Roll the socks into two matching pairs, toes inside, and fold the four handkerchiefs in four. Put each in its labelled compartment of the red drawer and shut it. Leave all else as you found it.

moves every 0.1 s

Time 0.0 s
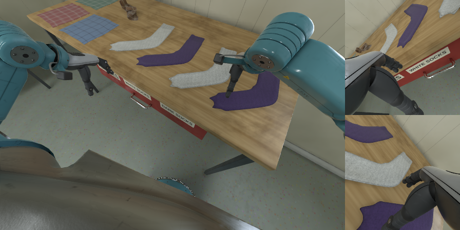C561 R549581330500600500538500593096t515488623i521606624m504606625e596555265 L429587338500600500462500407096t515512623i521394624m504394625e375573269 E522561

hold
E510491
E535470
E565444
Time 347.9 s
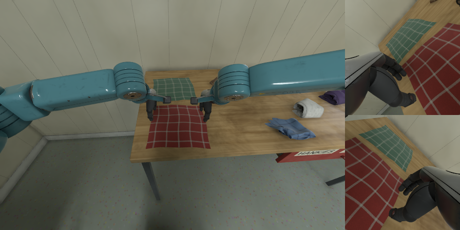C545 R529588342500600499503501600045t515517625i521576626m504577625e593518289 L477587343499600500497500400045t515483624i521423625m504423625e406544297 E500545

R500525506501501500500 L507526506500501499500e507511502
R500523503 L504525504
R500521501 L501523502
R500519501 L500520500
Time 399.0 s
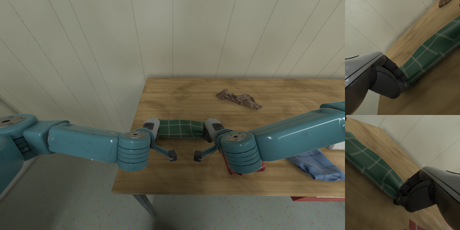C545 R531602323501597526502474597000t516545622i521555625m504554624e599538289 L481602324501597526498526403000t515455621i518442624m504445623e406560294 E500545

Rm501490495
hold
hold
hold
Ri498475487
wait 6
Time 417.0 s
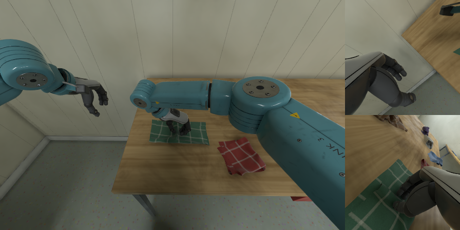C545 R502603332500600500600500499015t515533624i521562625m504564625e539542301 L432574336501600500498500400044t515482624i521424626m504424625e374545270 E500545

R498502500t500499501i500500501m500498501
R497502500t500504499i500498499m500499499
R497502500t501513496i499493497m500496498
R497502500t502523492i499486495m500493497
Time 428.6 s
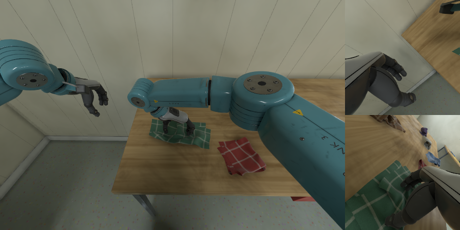C545 R502599330501600500600499499073t515503624i521590625m504592626e539539300 L432574336501600500498500400044t515482624i521424626m504424625e374545270 E500545

R501473500500498501500t501524499i499484500m500492499
R501482500499495501500t501526498i499483499m500490499
R501489500498491502500t499497499i500501499m500499500e507487501
R502493500498488502500i501507500m500498500
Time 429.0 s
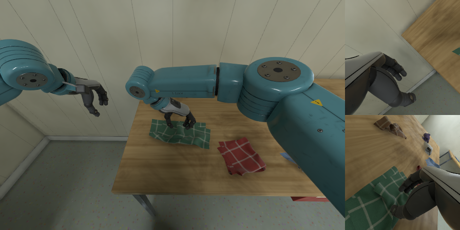C545 R502592330499600498600501509047t515520624i521579625m504585625e541533301 L432574336501600500498500400044t515482624i521424626m504424625e374545270 E500545

R504494500498486502500t499482501i501511501m500503501
R505495500498486503500t500494500i500502500m500498500
R507495499497485503500t500496500i500502500m500501500e517488501
R508495499497484503500t501500500i500500499m500499500e518481499
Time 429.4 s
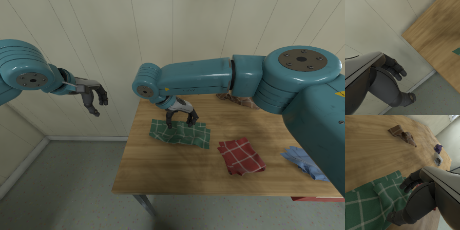C545 R505590330496600494595506530061t515509624i521585625m504585625e548529301 L432574336501600500498500400044t515482624i521424626m504424625e374545270 E500545

R509495499498484503500e518479498
R510495499497484503500t500501500e520480497
R512496499497483503500i500499500m500499500
R513496498497483503500t500502500i500497501m500498500
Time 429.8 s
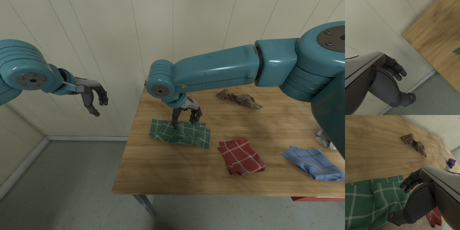C545 R509588329493599489584512552060t515509624i521585625m504584625e557521300 L432574336501600500498500400044t515482624i521424626m504424625e374545270 E500545

R514496498497483503500t500506500i500496501
R514497499497483503500t500502500m500498500
R514497499497482503500t500504500i500497500m500498500
R515497498497482503500t500510499i500493499m500495499 L502500500
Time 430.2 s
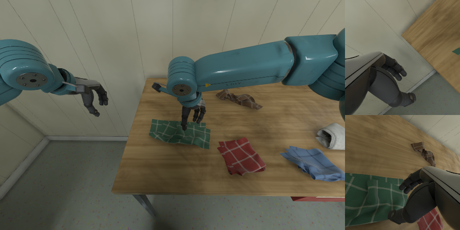C545 R515587328493598483567518572053t515513624i521580626m504582625e569519299 L432574336501600500498500400044t515482624i521424626m504424625e374545270 E500545

R515498498497482503500t500501500i500499500m500499500 L513500501498503501500
R515499498497483503500t500506500i500496500m500497500 L525501502495506502500
R515499499497483504500t500497500i500502500m500499500 L533502503493507502500
R514499499497482504500t500499500i500500499m500498500 L537503504493508502500
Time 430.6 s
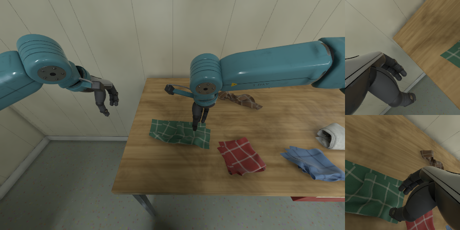C545 R521586327493597477545524586046t515517624i521577625m505579625e581520296 L443574337498600493490492401044t515482624i521424626m504424625e380545278 E500545

R513499499497482503500i500501500 L539504504493510502500e529497529
R512499499497483503500t500500501i500499500m500498500 L540505503492511502500e531496528
R511500499497484503500t500504500i500498500m500499500 L540507503491511502500e533498526
R510500500497484503500t500501500m500498500 L540509503491511503500
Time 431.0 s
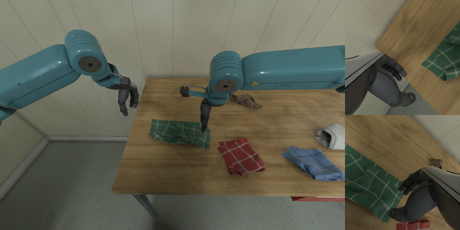C545 R526586326496596471521529593044t515518625i521577625m505577625e591521292 L460577338492598481475479405044t515482624i521424626m504424625e393544290 E500545

R508501500497484502500i500499500 L539510503491511503500
R507503500496484501500 L537511503491511502500
R506506501496485500500 L535513502491511502500
R506509501496486500500 L533514502491511502500
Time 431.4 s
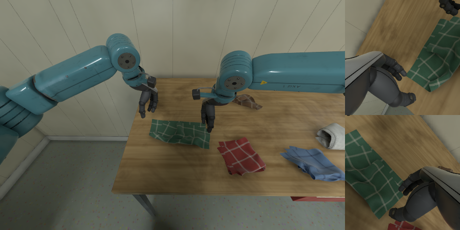C545 R530588326502594466499534594044t515517624i521576625m505576625e596524290 L475582338484594469461465415044t515482624i521424626m504424625e409545298 E500545

R505513500496486500500 L530514501492511502500
R505515500496487500500 L527516501494509502500
R504515501496488500500 L523520501496505501500
R504515500497488499500 L520524500
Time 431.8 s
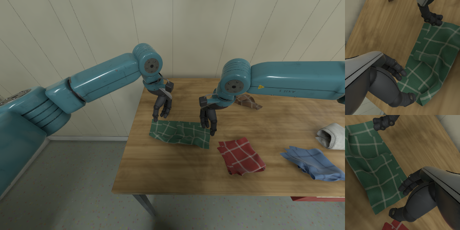C545 R532594326509592461481540590044t515517624i521576625m505576625e597528290 L486589338478590463453457423044t515482624i521424626m504424625e422547302 E500545

R503514500497489499500 L516527500
R502513500498491500500 L513525500
R501511500499494500500 L507518500e503506500
R501508501e499501501 L502511500
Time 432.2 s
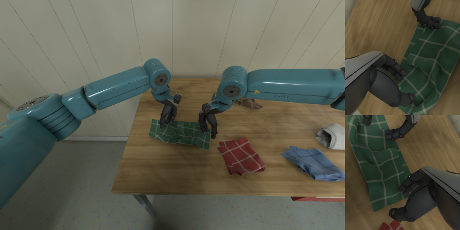C545 R533599326514591460471542586044t515517624i521576625m505576625e597531290 L490598338478590463453457423044t515482624i521424626m504424625e426552302 E500545

R500507500 L500507500
R500506500 L500506499
R500504500 L500505500
L499502500
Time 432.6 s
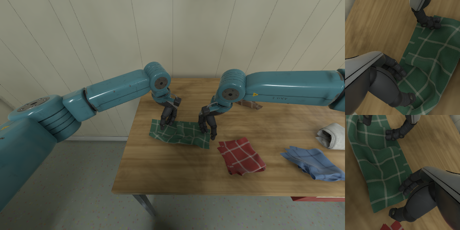C545 R533600326514591460471542586043t515517624i521576625m505576625e597531290 L491600338479591464453458422043t515482624i521425625m504424625e426553302 E500545

R500501501 L497501500500499500500
R499501503 L494501500500497500500
R499501503i500502500 L492501500500496500500
R499500503i500502501 L492501500500496500500i499498500
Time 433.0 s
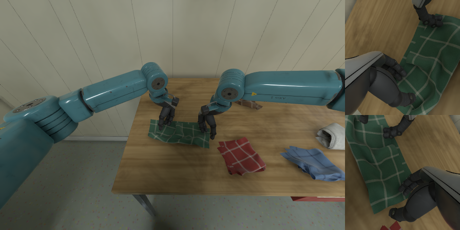C545 R533600327514591460471542586043t515517624i521575625m505576625e596532291 L488600338480591463456458420043t515482624i522425625m504424625e424553301 E500545

R499500504i500503501 L493501500500496501500
R498501504 L493501501500497501500
R498501504 L493501501499497500500
R499501504i500503500 L492501500499496500500
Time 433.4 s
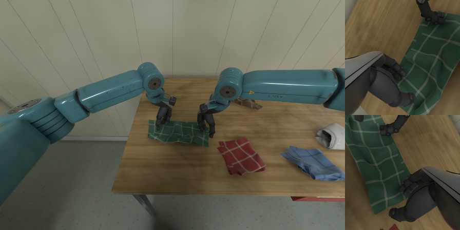C545 R532600329514591460471542586043t515517624i521575626m505576625e595532292 L486600338482591462460458418043t515482624i521424625m504424625e422553301 E500545

R499501504 L492501500500496501500
R499501504i500504500 L493501500500496501500i500498500
R499501504 L493501500499496500500
R499501504 L492501501499497500500
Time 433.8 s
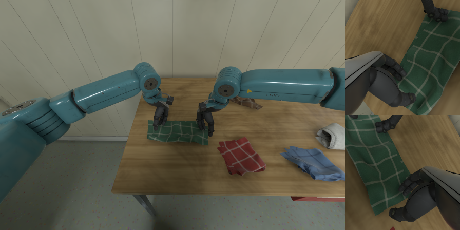C545 R531600330514591460471542586043t515517624i521575625m505576625e594532292 L483600338484591461465458416043t515482624i521424625m504424625e419553300 E500545

R499501503 L492501501500497500500
R499501503i500504500 L493501500500496500500
R499501504 L493501500500496500500i500498501
R499501504 L493501501500496501500
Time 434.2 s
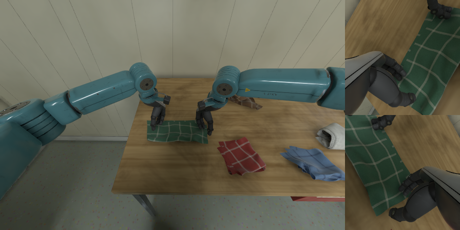C545 R531600332514591460471542586044t515517624i521576625m505576625e593532293 L480600338487591461469459414044t515482624i521424625m504424625e416554300 E500545

R499501504i500504501 L492501501499496501500
R499501504 L492502500499497501500
R499501504 L492502500500497500500
R499502503 L493502500500496500500
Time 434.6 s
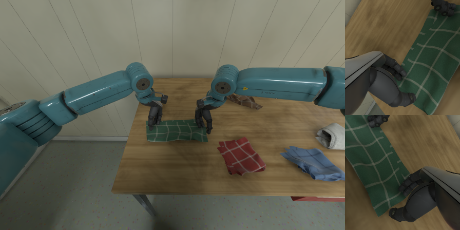C545 R530600333514591460471542586044t515517624i521577626m505576625e592532293 L477600338489591460473459413044t515482624i521424626m504424625e414554299 E500545

R500502502i500503500 L495502500
hold
hold
R497501501 L495502501i499498500
R494501501 L492502501
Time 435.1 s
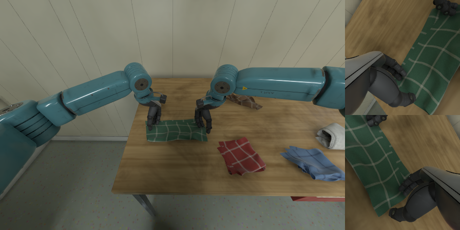C545 R530600334514591460471542586044t515517624i521577625m505576625e591532294 L476600339489591460474459413044t515482624i521424626m504424625e413554298 E500545

R492502501 L491502501
R493502501i500502500 L491502501
R493502501 L491502502
R492502501 L491501502i500498499
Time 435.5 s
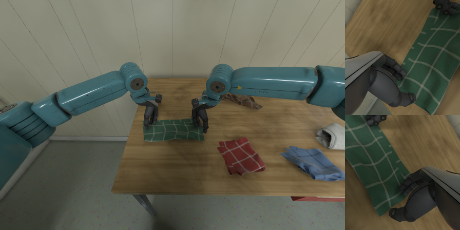C545 R527600334514591460471542586044t515517624i521577625m505576625e589533295 L473600339489591460474459413043t515482624i521424626m504424625e411554298 E500545

R492501501i499502501 L491501501
R492501501 L491501501
R492501501i500502501 L491501501
R492502501 L491501502i499499501
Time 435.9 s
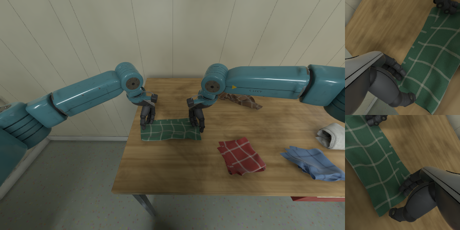C545 R523600335514591460471542586044t515517624i520577626m505576625e586533296 L469600339489591460475458413044t515482624i521423624m504424625e408554297 E500545

R492502501 L492501502
R492502501i500502500 L492501502
R492502501 L491501501
R492502501 L491501501
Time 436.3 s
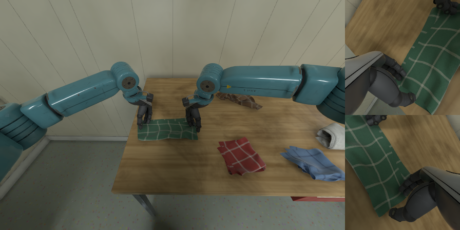C545 R520600336514591460471542586043t515517624i521576626m505576625e583533298 L466600340489591460474458413044t515482624i521423625m504424625e406554296 E500545

R492501500 L492502501i500499500
R492501500i501503500 L492502502
R492501501 L491501501e495496498
R493501501 L492501501i500499501
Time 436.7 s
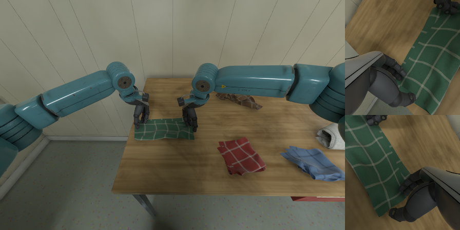C545 R516600336514591460471542586044t515517624i521576625m505576625e580533299 L463600341489591460475458413043t515482624i521424625m504424625e404554295 E500545

R496501501 L495501501
Ri500502500
hold
hold
R497501499 L497501500i500498500
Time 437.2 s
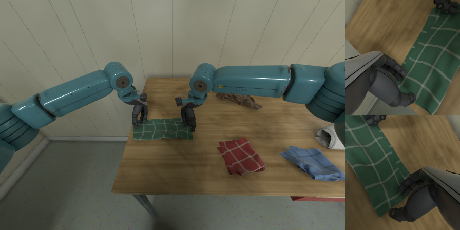C545 R515601336514591460471542586044t515517624i521576625m505576625e579533299 L462600341489591460474458413043t515482624i521425626m504424625e403553295 E500545

R494501499 L494501500i500497500
R493501499 L493502499
R493501499 L493502499
R493501499 L493501499
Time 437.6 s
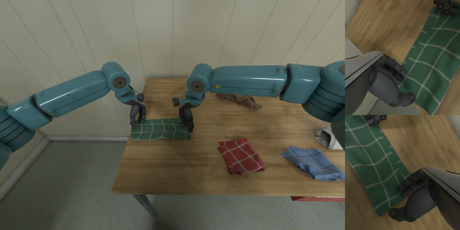C545 R513601336514591460471542586044t515517624i521576625m505576625e577533300 L459600341489591460474458413043t515482624i521424626m504424625e401553294 E500545

R493501499i500502500 L493501499
R493501499 L493502500i499498500
R493501499 L493502500
R493501499 L493502499
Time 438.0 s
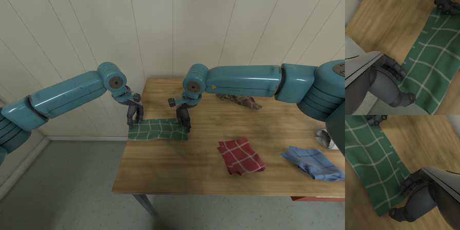C545 R510601336514591460471542586044t515517624i521577625m505576625e574533300 L456600341489591460475458413043t515482624i521424625m504424625e399553293 E500545

R494501499 L493500499
L495494499
L498487500i500498500
L501483500i501500500
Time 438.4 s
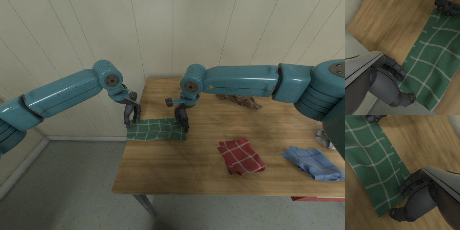C545 R509601335514591460471542586044t515517624i521576625m505576625e573533300 L454598340489591460475458413044t515482624i520422626m504424625e398552292 E500545

R499501499 L500483500i501501500
R497501499i500502501 L496489499502503498500i500502500
R495501499 L492495498505506496500
R494501499 L490499497507507495500
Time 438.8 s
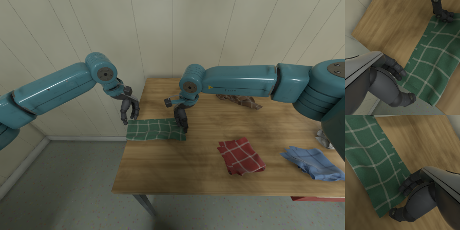C545 R507600335514591460471542586044t515517624i521576626m505576625e572533301 L453593340490592463470462413044t515482624i521423626m504424625e395551290 E500545

R493501499 L489500497508507495500
R494501499 L488500496508508494500
R494501499 L487499496508509494500
R493501499 L487499496509509494500
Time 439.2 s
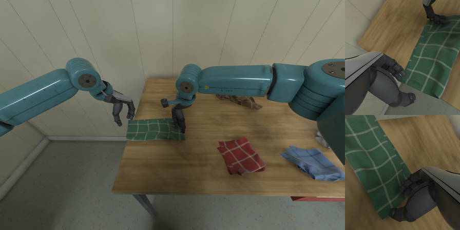C545 R505600335514591460471542586044t515517624i521576626m505576625e570534301 L448593339494597476457476413044t515482624i521424626m504424625e386553283 E500545

R493501499 L487500496509509493500
R494501499 L486500496510510492500
R494501499 L486500496510510492500
R493501499 L487500497510511492500
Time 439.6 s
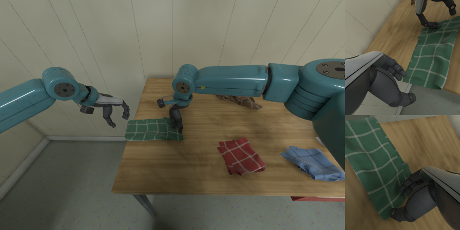C545 R502600334514591460471542586044t515517624i521576626m505576625e568534301 L443593338502600491443494418044t515482624i521424626m504424625e377554272 E500545

R493501499 L487501496510511492500
R494501499i501503500 L487501496511511492500
R494501499 L488500496511511492500
L490500497511511492500
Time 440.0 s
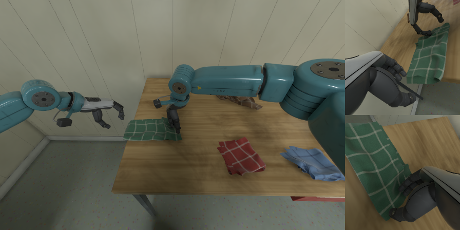C545 R500600334514591460471542586044t515517624i521576626m505576625e566534302 L438593336514599505430513430044t515482624i521424626m504424625e370554262 E500545

R498500500 L490501498511512492500
R499491500 L491501498511512492500
R499481500i500502500e500488499 L492501498511511491500
R500477500501501501500i500499500e502484498 L493502498509511489500e497504490
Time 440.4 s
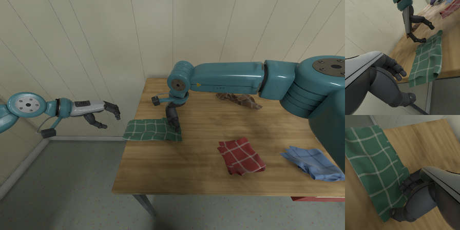C545 R499596334514591460471542586045t515517624i522579626m505576625e566531301 L435593336528594517423533446044t515482624i521424626m504424625e367555254 E500545

R502479499502501501500 L493504499506511487500t500501500
R505482500505502501500i499498500 L493505501505511486500
R509485500508503502500 L494507500504511486500
R516486501510504502500i500499500 L495508500505510486500
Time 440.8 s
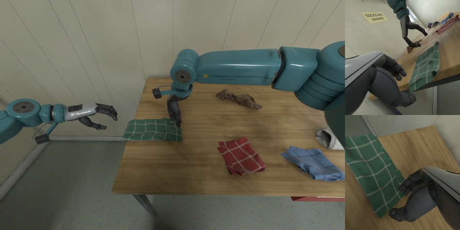C545 R501589334511594467473535590044t515517624i521577626m505576625e570526300 L433594336549585518424552461044t515483624i521424626m504424625e368561253 E500545

R522487502510504502500 L496509500505510486500i500499500m500499500
R527489502510504503500 L496510500504510487500
R533490503510504503500 L496510500504510488500
R538492503509504503500 L496511500504509488500e520528513
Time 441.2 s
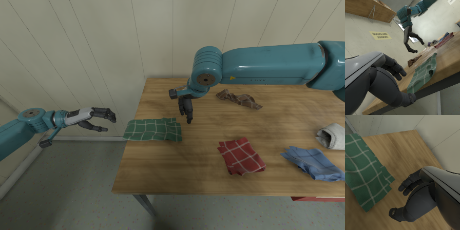C545 R512584335506598481478520595044t515517624i521576626m505576625e584522295 L431598336567573515431568476045t515483624i521423626m504423625e373570257 E500545

R541494504509504502500 L497512501504509488500e523529515
R542496504508504502500 L498513501503509489500e525525517
R543497505508504502500 L498511501503508490500e526519520
R541497505507503502500 L498511500503508491500e527514521
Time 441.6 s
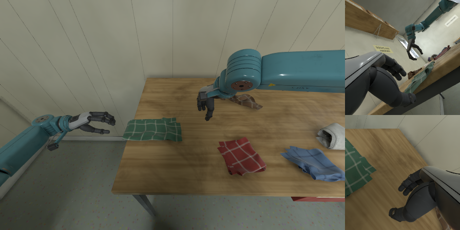C545 R530582337501600494483506598044t515517624i521576626m505576625e601523286 L430602336580559509442581488045t515483624i521423626m504423625e384581263 E500545

R536499503506502501500 L499511500503508491500e527510524
R521501502 L500511501503507492500
R507500501501501500500 L500509502502506493500
L500505501501504496500
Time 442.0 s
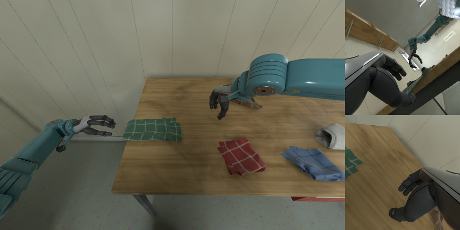C545 R540581338500600500485500599044t515517624i521576626m505576625e608525280 L430605336588548503452588497045t515483624i521423626m504423625e394583274 E500545

R500500500
hold
hold
L507500500t500499500i500501500
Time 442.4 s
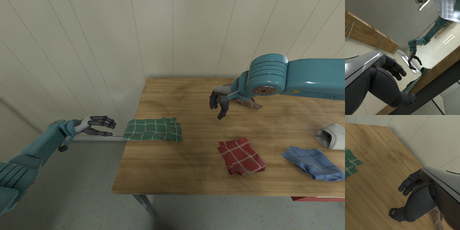C545 R540581338500600500485500599044t515517624i521576626m505576625e608525280 L430606335588547502453588498045t515483624i521423626m504423625e396582275 E500545

L514500501
L517500500t500495500i500503500m500502500
L517500500t500498500
L517501500t500496500i500503500
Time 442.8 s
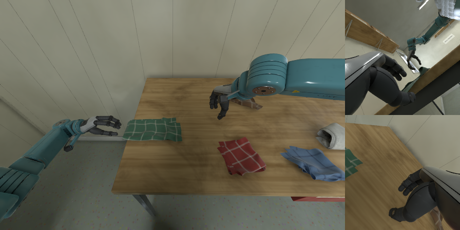C545 R540581338500600500485501599044t515517624i521576626m505576625e608525280 L437606336588547502453588498040t515480624i521425626m504424625e396585273 E500545

L517501501t501491499i500507499m500504500
L514500501t500499500i500502500m500501500
L510500500i500499500m500502500
L507499500
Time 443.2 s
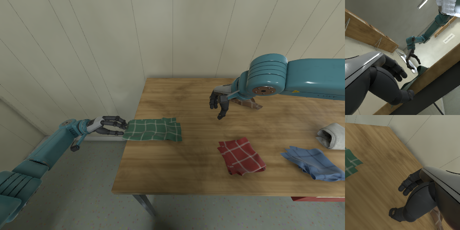C545 R540581338500600500485501599044t515517624i521576626m505576625e608525280 L443606336588547502453588498034t516477624i521429625m504427625e397587271 E500545

L507499500i500499500
L507500500m500501500
L508500499m501500500
L508500500t500496500i500503500m500501500
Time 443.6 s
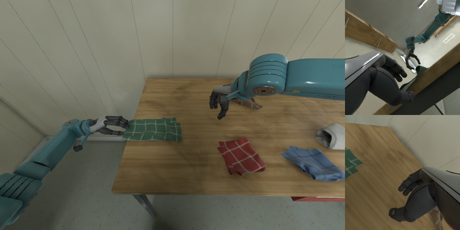C545 R540581338500600500485500599044t515517624i521576626m505576625e608525280 L446606336588547502453588498036t515479624i521427625m504428625e397589270 E500545

L507500500t500499500i500501500
Lt500496500i500503500m500502500
Lt500501500i500499500m500501500
hold
